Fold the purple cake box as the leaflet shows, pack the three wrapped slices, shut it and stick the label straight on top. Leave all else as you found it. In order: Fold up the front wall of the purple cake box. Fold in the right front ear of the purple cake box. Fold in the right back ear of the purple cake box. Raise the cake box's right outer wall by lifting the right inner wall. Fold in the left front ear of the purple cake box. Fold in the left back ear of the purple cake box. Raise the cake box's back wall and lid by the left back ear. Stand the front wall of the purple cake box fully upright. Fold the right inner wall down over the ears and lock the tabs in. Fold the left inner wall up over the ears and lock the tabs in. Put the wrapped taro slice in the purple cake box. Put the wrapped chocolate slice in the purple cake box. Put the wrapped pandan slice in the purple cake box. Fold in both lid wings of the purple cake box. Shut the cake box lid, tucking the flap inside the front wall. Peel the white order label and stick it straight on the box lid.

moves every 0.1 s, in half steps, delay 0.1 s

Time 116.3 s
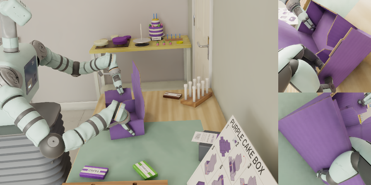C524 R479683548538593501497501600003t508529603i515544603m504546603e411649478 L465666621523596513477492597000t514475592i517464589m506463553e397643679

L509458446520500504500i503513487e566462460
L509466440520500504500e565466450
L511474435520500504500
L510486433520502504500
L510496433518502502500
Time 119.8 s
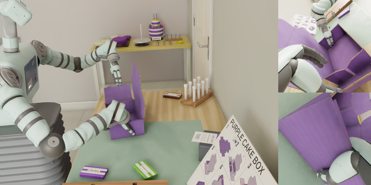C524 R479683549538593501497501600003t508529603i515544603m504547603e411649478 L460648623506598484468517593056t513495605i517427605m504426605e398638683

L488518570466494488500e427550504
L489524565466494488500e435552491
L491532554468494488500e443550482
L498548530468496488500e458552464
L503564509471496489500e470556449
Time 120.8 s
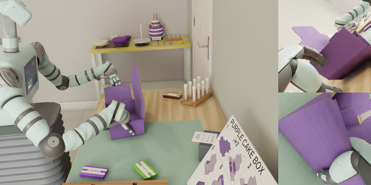C524 R479683549538593501497501600003t508529603i515544603m504546603e411649479 L458666639526576441469565570056t513495605i517427605m504426605e373662673

hold
L507488472
L513480445
L514478436502502499500
L516478435502504499500
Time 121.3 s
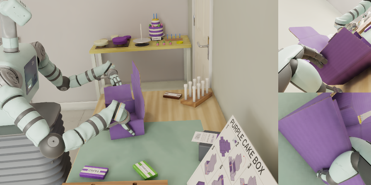C524 R479683549538593501497501600003t508529603i515544603m504547603e411649479 L460663631525577441469564570056t513495605i517427605m504427605e374662672

L517478435502506499500
L516480435503506501500
L516490437503506501500i500499500
L515502440503508501500e533502467
L516510442505508502500e532504465
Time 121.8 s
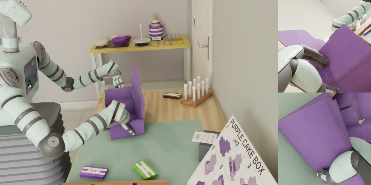C524 R479683549538593501497501600003t508529603i515544603m504547603e411649479 L465660614522578442473562574055t513495605i517427605m504427605e383662666

L516516443507508502500
L515520452511510502500
L515522463518510504500i501500500
L513520476518508504500
L508516487514504504500
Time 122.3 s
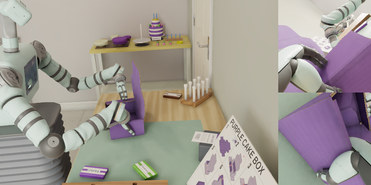C524 R479683549538593501497501600003t508529603i515544603m504547603e411649479 L469665602514585449478553582056t513495604i518426605m504427605e392661660

L504510494508502504500
Li499500500m500499501
hold
hold
L503512497505500490500
L504526494512500479500
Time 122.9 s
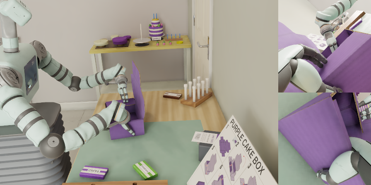C524 R479683549538593501497501600003t508529603i515544603m504547603e411649479 L469667601512587453479549585056t513495604i517426605m504426606e395660659

L503532497512494473500
L499536503508490470500t500499500i500501500
L498536505505488473500t500493500i500506500m500502499
L498532505503488478500t500492500
L499528503503492484500t500493500m500503499
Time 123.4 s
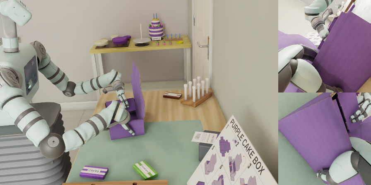C524 R479683549538593501497501600003t508529603i515544603m504547603e411649479 L470676601536585462485546588055t513494605i517426605m504426606e386667655

L500526500503494490500t500494500i500506500m500503500
L501522497t500494499i500507500m500504500e487508481
L501524497506500500500t501492499i500507500m500504500e495506485
L501528497508502499500t501490499i500508500m500504500
L501530497510502499500t501489499i500508500m500504500
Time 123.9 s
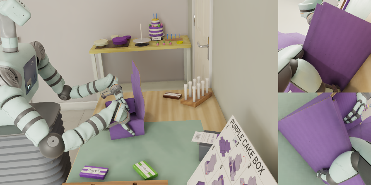C524 R479683549538593501497501600003t507529603i515544603m504547604e411649479 L470680601544583466484544588045t512488604i517431605m504431605e382669651

L502530499513500500500t502487499i500508499
L502530499513502500500t502486498i500508499m500504499
L504528499514502497500t503485497i500508498m500505499
L504526499514502497500t503484497i500508499m500505499
L504524499514502497500t503483497i500508499m500505500
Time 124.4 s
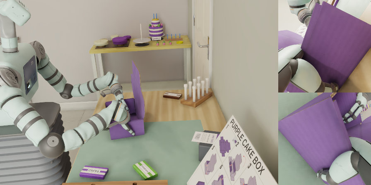C524 R479683549538593501497501600003t507529603i515544603m504547604e411649479 L470681602540589478482532593033t511483604i517440605m504437604e384668653

L504522499514502497500t503483497i500508499m500504500
L502518499511500496500t503482496i500508498m500504500
L503516501509500497500t503480495i500509498m500505499
L503514501509502497500t503479494i500509497m500505499
L501510502507502495500t503479493i500510497m500505499
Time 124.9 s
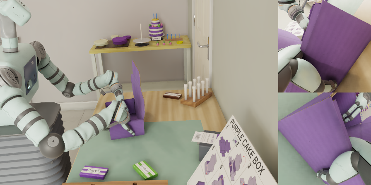C524 R479683549538593501497501600003t507529603i515544603m504547604e411649479 L470681603538592489482519596021t512478604i517446604m504443604e387666654

L501508502505502496500t503478492i500510497m500504499
L501506504508500497500t503477492i500510497m500504499
L501502504508500497500t503477492i499510497
L501500504506502498500t502477491i499511496m500504499
Lt502476490i499513495m500505499
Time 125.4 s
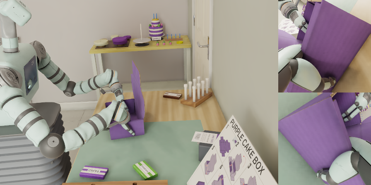C524 R479683549538593501497501600003t507529603i515544603m504547604e411649479 L470681604538592497482511598011t513473603i518450603m504449603e389665655

Lt502476490i500514495m500505499
Lt502475489i500513495m500505499
Lt502473488i499513495m500505499
Lt502472487i498513494m500505499
L499502498t503471486i498514493m500505498
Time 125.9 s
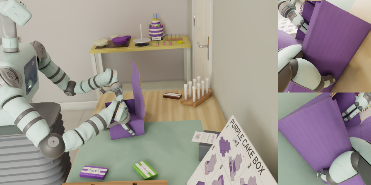C524 R479683549538593501497501600003t507529603i515544603m504547604e411649479 L470681604538592499482509598004t513470604i518454603m504453603e389665655

L499506498t503471485i499515492
L501512497499502498500t502473487i499513494
L502518499502502499500t502475489i500512495m500504499
L502522499502502499500t503476490i501510496m500503499
L502524499502502499500t503477490
L502526499501502497500t503478491i500509496m500502499
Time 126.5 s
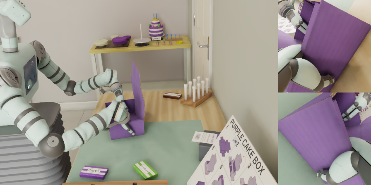C524 R479683549538593501497501600003t507529603i515544603m504547604e411649479 L470682604538593500482507598004t512470604i517454604m503453603e390664655

L502526499501502497500t503479491
L502526499504502499500
hold
L502524499503502497500t504480492i499509496
hold
